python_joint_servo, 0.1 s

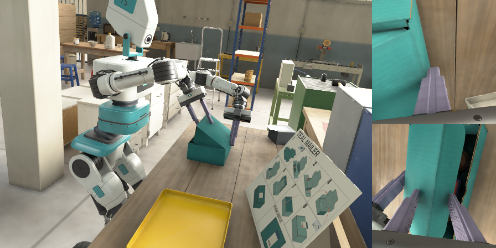R joints 110 14 -98 115 -105 86 13, 451 -1 131, 53 0 -85, -85 0 -53, 53. L joints 88 19 -91 60 -62 66 -56, 590 -7 62, 0 -57 -82, 100 1 0, 0. Torso joints 250. Base. Camera 699 -1353 579, -23 92 -32, 96 27 9
right.servo_j([1.925, 0.245, -1.703, 2.007, -1.830, 1.494, 0.220])
right.gripper.move(0.053)
left.servo_j([1.544, 0.329, -1.594, 1.040, -1.082, 1.148, -0.971])
left.gripper.move(0.000)
torso.move(0.250)
base.move(0.000, 0.000, 0.000)

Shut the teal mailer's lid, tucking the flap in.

right.servo_j([1.915, 0.245, -1.718, 2.015, -1.838, 1.481, 0.232])
right.gripper.move(0.050)
left.servo_j([1.542, 0.327, -1.593, 1.040, -1.078, 1.152, -0.972])
